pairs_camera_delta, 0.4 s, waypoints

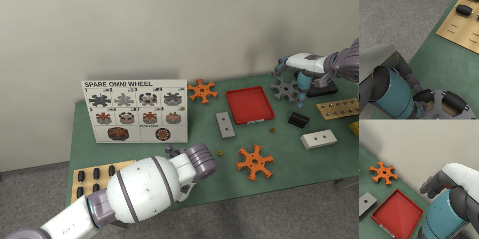R 364 -107 729, 3 51 86, -36 -80 48, 119, tips 21 -14 152, 30 130 154, 6 130 155. L -1 233 828, 1 5 100, 36 -93 5, 6, tips 21 -40 153, 23 -78 154, 9 -55 79. Base. Camera 1687, -3 -51 -86

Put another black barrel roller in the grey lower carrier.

R: position x=+0 y=+0 z=+0 | L: position x=+2 y=+6 z=+6 grip=-6 thumb thumb_x=+1 thumb_y=-10 thumb_z=-3 index index_x=+1 index_y=+9 index_z=-3 middle middle_x=+0 middle_y=+0 middle_z=+0 | base forward=+0 left=+0 turn_left=+0.0
